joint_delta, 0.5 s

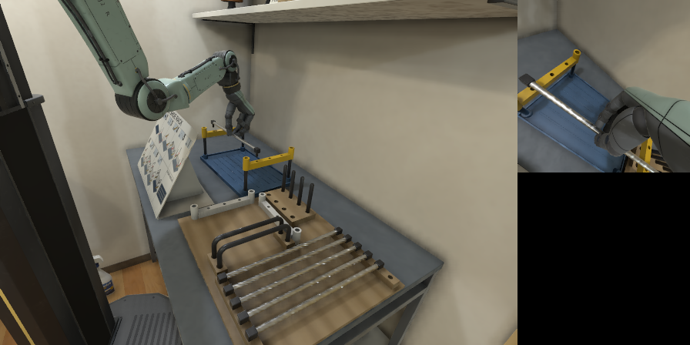R joints -53 15 92 -9 -92 25, 402 414 184, -28 -17 -94, 85 41 -33, 7, tips 20 42 148, 31 67 150, 8 67 150, -13 51 68. Torso joints 801. Base. Camera 365 -568 524, 13 88 -46, 99 -12 5

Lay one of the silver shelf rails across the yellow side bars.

R502499492504511500493t502516496i498490497m499491496r500501500 B500500500
